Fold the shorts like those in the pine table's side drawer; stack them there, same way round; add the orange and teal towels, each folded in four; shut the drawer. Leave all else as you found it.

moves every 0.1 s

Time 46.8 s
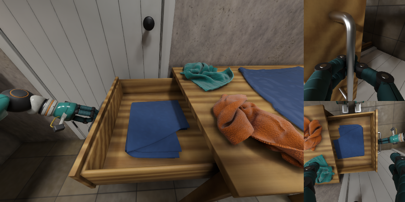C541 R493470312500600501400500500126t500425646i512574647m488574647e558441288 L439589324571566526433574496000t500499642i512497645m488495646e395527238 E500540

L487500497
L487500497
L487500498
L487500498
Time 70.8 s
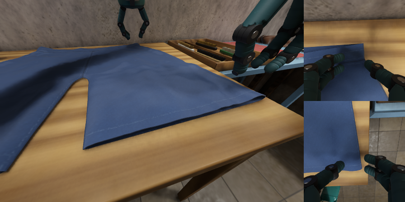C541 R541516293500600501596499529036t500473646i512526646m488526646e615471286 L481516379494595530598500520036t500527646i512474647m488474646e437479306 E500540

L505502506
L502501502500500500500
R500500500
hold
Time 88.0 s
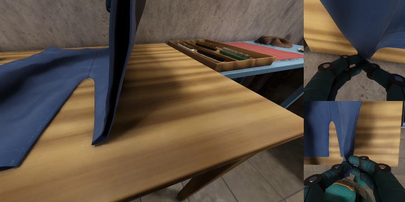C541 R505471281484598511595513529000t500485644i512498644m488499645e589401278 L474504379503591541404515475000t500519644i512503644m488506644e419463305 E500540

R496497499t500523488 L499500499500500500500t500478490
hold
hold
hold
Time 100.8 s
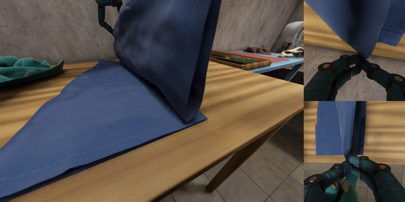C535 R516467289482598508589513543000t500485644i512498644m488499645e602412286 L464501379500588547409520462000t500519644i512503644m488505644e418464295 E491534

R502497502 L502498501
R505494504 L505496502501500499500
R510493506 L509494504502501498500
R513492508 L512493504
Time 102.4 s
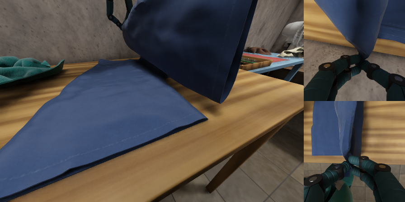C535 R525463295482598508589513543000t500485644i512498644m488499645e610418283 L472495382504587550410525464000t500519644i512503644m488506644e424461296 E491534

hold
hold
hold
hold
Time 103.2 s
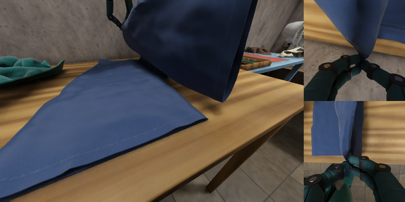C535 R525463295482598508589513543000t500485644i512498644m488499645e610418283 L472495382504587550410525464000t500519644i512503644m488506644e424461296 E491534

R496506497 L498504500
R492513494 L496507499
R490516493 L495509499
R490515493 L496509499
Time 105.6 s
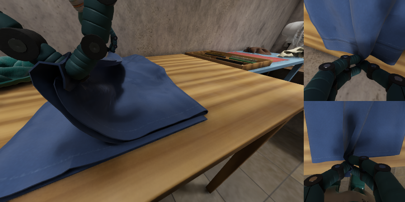C535 R483506273510599504590489542000t500485644i512498644m488499645e534396283 L455515375522582553414542470000t500519644i512503644m488506644e400478284 E491534

R480519490502499496500e460506483 L493506498500501497500
R480518491502499496500e463510485 L493507498500501497500
R483515492502500496500e469511488 L494506498
R486512493501500497500e476509490 L495505498
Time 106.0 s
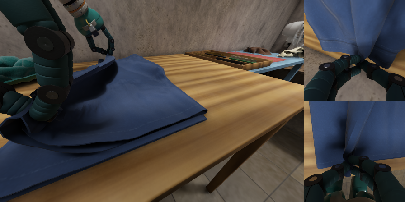C535 R475513270516598507589483542000t500485644i512498644m488499645e518400276 L453518374525581553416545471000t500519644i512503644m488506644e397481282 E491534

R488511494501500498500e480509491 L496504498
R488511494501500498500e481510491 L496504498
R487511494501500498500e481510491 L496504498
R487511494501500498500e481511491 L496504499
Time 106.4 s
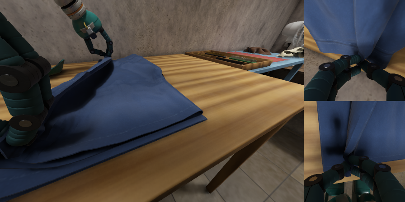C535 R470518267519598509588479542000t500485644i512498644m488499645e509404272 L451520373525581553416545471000t500519644i512503644m488506644e395481280 E491534

R488511494501500497500e482511491 L496505499
R489510494501500497500i500484491 L496505498
R493506496501500499500
hold
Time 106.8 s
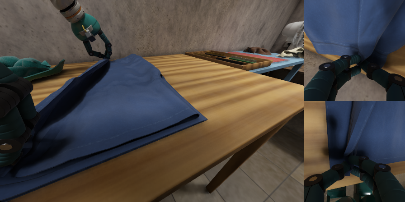C535 R466521265522597510588476541000t500485644i512498644m488499645e503409269 L450521372525581553416545471000t500519644i512504644m488506644e395482279 E491534

hold
hold
hold
hold
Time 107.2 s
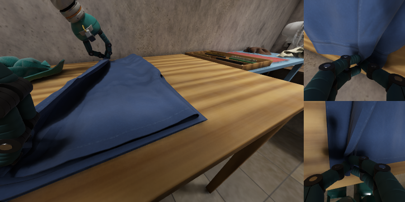C535 R466521265522597510588476541000t500485644i512498644m488499645e503409269 L450521373525581553416545471000t500519644i512504644m488506644e394482279 E491534

hold
hold
hold
hold
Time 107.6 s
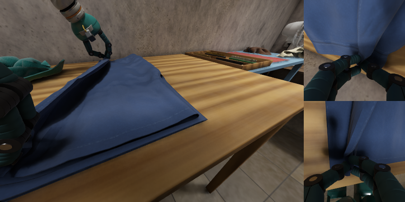C535 R466521265522597510588476541000t500485644i512498644m488499645e503409269 L450521373525581553416545471000t500519644i512504644m488506644e394482279 E491534

R498503499 L498502499
R496505498 L497504498
R495507497 L496505497
R496506497 L496504497
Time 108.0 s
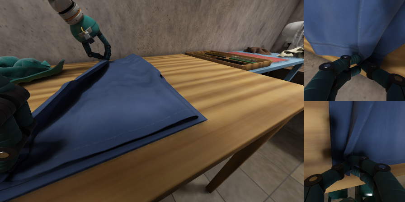C535 R465524265522597510588476541000t500485644i512498644m488499645e501410268 L449523372525581553416545471000t500519644i512503644m488506644e394483278 E491534

R498504498
hold
hold
hold
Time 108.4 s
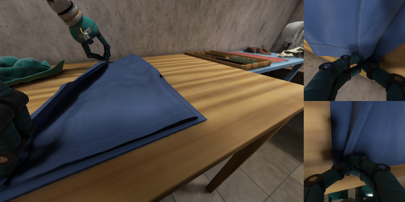C535 R465524264522597510588476541000t500485644i512498644m488499645e500411268 L448523371525581553416545471000t500519644i512503644m488506644e393483278 E491534

hold
Rt500522489i500486491m500483490 Li500513492m500513492
Rt500513494i500497496m500495495 Lt500486495i500502497m500501497
Rt500499499i500515501m500513500 Lt500498500i500484502m500482502
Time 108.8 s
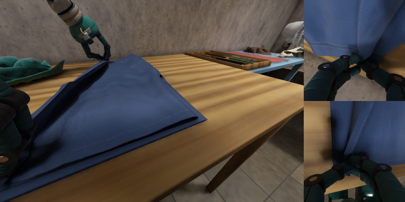C535 R465524264522597510588476541000t500486643i512500644m488500645e500411268 L448523371525581553416545471000t500517643i512501644m488503644e393483278 E491534

Rt500491502i500524503m500523502 Lt500505502i500476503m500474503
Rt500488503i500524503m500524502 Lt500509503i500475503m500473503
Rt500491502i500515501m500515501 Lt500507502i500484501m500484501
Ri500505500m500506500 Li500494500m500494500
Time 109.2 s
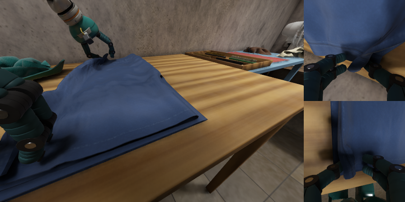C535 R465524264522597510588476541030t500476646i512523646m488523646e500411268 L448523371525581553416545471030t500524646i512477647m488477646e393483278 E491534

Rt500499500m500501500
hold
Rt500501500
hold
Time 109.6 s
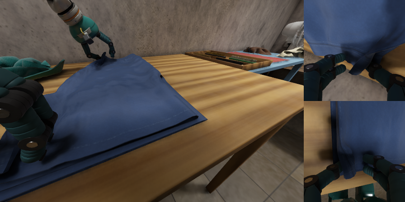C535 R465524264522597510588476541031t500476646i512523646m488523646e500411268 L448523371525581553416545471031t500524646i512476647m488477646e393483278 E491534

hold
R499500499 L499501499
R495500498 L495501497
R492500497 L491500496
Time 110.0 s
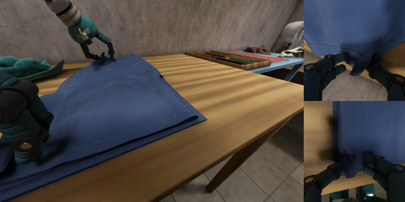C535 R463524264522597510588476541030t500476645i512523646m488523646e500411268 L447523371525581553416545471031t500524646i512476647m488477646e392483277 E491534

R490500496 L490500495
R490500495 L491500494e491496494
R491500496e494504494 L490500494
R490500496 L490500495
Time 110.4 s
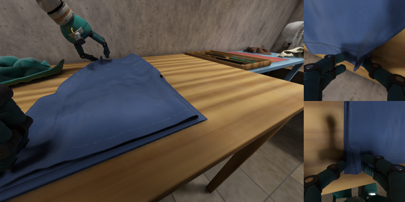C535 R459524262522597510588476541030t500476645i512523646m488523646e498413266 L443523368525581553416545471031t500524646i512476647m488477646e389482275 E491534

R490500496 L490500495
R490500496 L491500494
R491500497 L491500494
R492497497 L492499494
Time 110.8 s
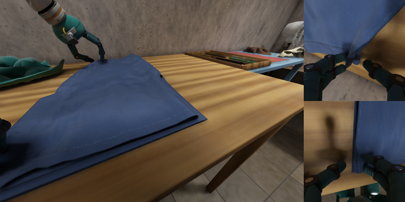C535 R455524260522597510588476541030t500476645i512523646m488523646e496415265 L439523366525581553416545471031t500524646i512476647m488477646e385481272 E491534

R495489500499500503500 L494492494
R497482503497500506500 L495486493
R499478505497500507500e519486516 L497483493
R500478505497500506500 L498484492
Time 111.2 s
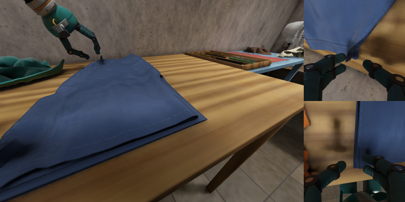C535 R454516261514599507589484542030t500476645i512523647m488523646e500411268 L437517363525581554416545471031t500524646i512476647m488477646e382479269 E491534

R499478504497500506500 L497484493
R499482504497500505500e518491513 L497487493
R499489502499500503500e511496509 L498492496
hold
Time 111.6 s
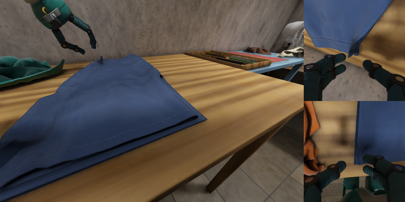C535 R453510262508600504590491542030t500476645i512523647m488523646e507407274 L436513360525581553416545471031t500524646i512476647m488477646e380476268 E491534

hold
L500500500
R501499502499499500500t500494500i500506500m500506500 L500499500499499500500t500506500i500495500m500494500
R505495507499496501500t500485500i500514500m500514500 L500496498498497498500t500507500i500493500m500493500
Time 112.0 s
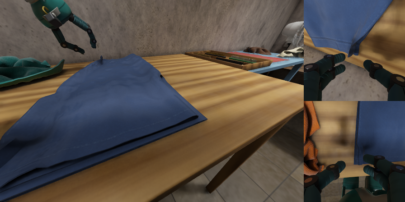C535 R454510263508600503590491543036t500473646i512526647m488526646e508407274 L436512360525581553416545470036t500527646i512474647m488474647e381476268 E491534

R509489512499492503500t500481500i500519500m500519500 L500493496496494496500
R514482518498488504500e530496526 L499489493494490494500
R517478523498485505500m500508500e538498532 L499486492492488492500
R518477526498484505500 L498486491491488492500m500499500
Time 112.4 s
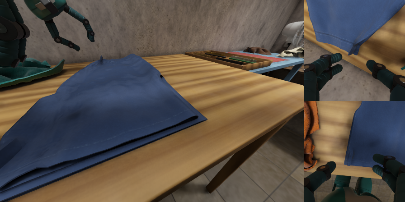C535 R459502271501600502580498560069t500457646i512542647m488542647e519405284 L436507357525584549426549454044t500531646i512470647m488470647e380474268 E491534

R518477525498483505500 L498486491491488492500
R518477525498483505500 L498486491492488492500
R517478524498484505500e541508524 L498485491492487492500
R515479524499484505500e538513523 L498486491492487492500
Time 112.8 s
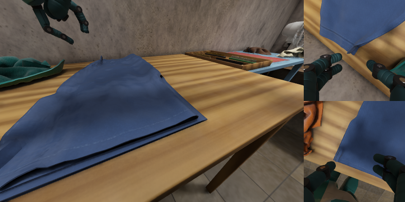C535 R467492282493600498563506577069t500456646i512543647m488543647e537406294 L435501353527586543443551435045t500531646i512470647m488470647e380471268 E491534

R513480523500484505500 L497489491491488492500
R510482520502485507500 L494491490491487493500
R508483518503486508500 L492492490491487495500
R507484518504486509500 L491493489490487496500
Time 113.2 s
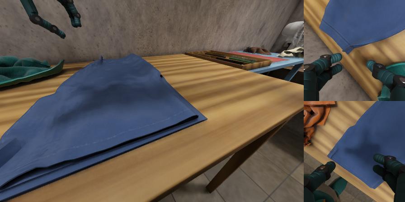C535 R471484291483599498543509590069t500456646i512543647m488543647e552409300 L432497349528589537462545420045t500531646i512470647m488470647e379469267 E491534

R506485518504486509500 L490494490490487496500
R505486518504486509500 L490495490491486496500
R505485518504485509500 L490495489491486495500
R506485518504485509500 L490495489490487495500
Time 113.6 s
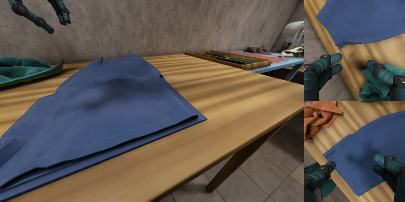C535 R473477298470595499521508597069t500456646i512543647m488543647e563413302 L428495344527592530482535408045t500531646i512470647m488470647e377466266 E491534

R506485519503486509500 L490495489490487496500e498492498
R505485519503486509500 L491495490490487496500e497491496
R505485518504486509500 L490495490490487495500
R506485518504486509500 L490495489490487495500
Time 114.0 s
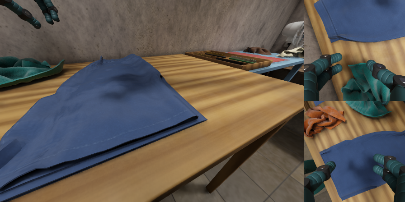C535 R475471306458591496499504600069t500456646i512543647m488543647e573418304 L424493339529593521503521402045t500531646i512470647m488470647e376464264 E491534

R506486517504487508500 L491495490491487496500
R504489514503489507500 L493496492493490497500
R502493510502492505500 L495497495495493498500
R501497505 L497499497
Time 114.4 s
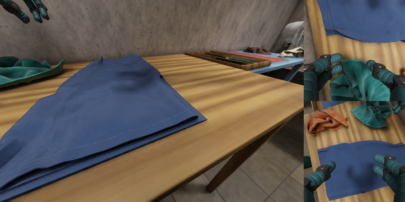C535 R476467312451587493485500599069t500456646i512543647m488543647e579423305 L421491336530594516517512402045t500531646i512470647m488470647e375462262 E491534

hold
hold
hold
B500499501
